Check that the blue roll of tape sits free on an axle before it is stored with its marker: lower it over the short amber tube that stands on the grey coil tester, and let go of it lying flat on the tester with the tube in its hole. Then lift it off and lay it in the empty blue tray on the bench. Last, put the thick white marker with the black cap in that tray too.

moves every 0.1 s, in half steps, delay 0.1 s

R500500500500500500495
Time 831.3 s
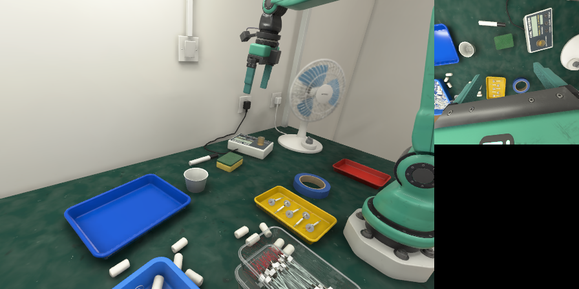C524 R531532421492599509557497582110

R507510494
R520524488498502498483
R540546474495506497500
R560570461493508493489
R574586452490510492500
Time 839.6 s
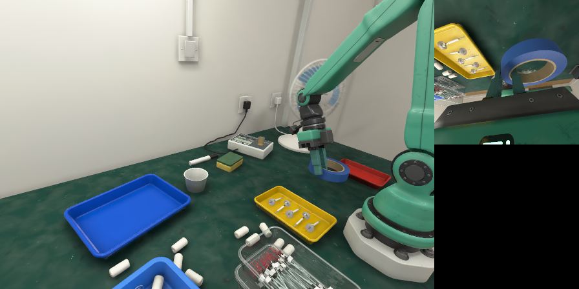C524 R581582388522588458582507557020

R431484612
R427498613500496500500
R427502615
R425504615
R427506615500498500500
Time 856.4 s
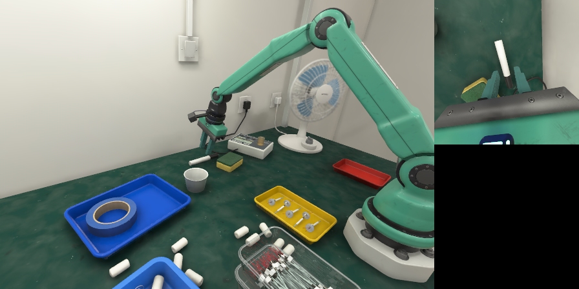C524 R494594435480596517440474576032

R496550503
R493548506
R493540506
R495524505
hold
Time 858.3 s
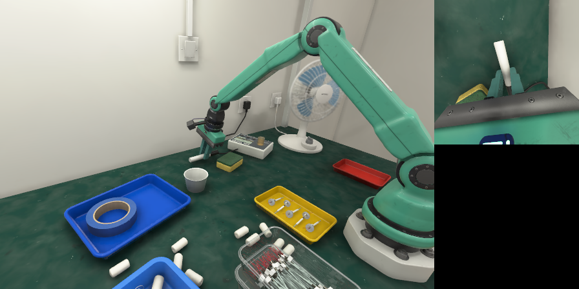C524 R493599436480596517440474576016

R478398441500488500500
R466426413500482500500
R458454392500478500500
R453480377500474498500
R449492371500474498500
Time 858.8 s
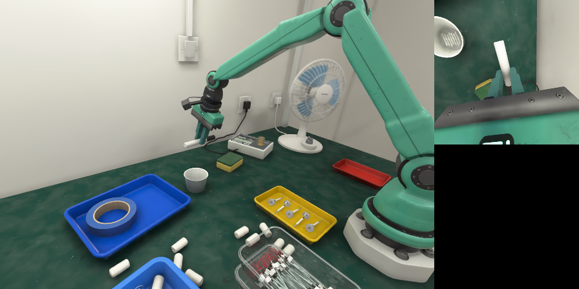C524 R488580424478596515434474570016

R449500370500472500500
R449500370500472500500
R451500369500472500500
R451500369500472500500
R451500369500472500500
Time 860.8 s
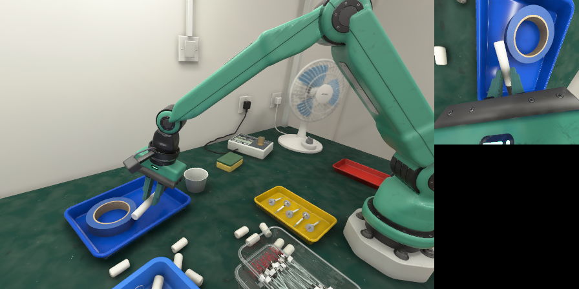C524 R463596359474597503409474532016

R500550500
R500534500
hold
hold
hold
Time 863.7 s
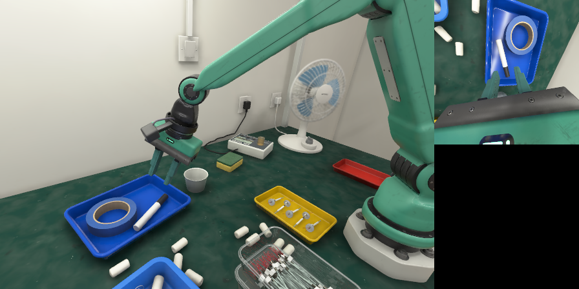C524 R469577358465594504411466531032

done
